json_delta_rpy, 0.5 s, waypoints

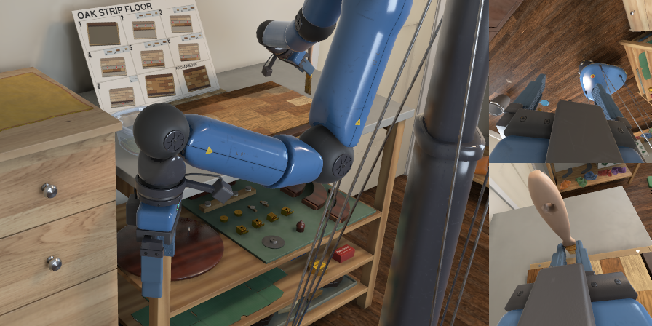R 145 -787 915, -55 -56 -62, -72 70 0, 22. L 381 457 1008, 0 0 -100, 0 -100 0, 94. Base. Camera 232 1308 1626, 4 -89 -45, -99 -7 7

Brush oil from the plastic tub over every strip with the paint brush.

{"right": {"position": {"x": 48.0, "y": 49.2, "z": 0.8}, "rotation": {"roll": 1.8, "pitch": -1.6, "yaw": 0.0}, "grip": 0.00}, "left": {"position": {"x": -0.1, "y": 0.1, "z": 0.0}}, "base": {"forward": 0.0, "left": 0.1, "turn_left": 0.0}}
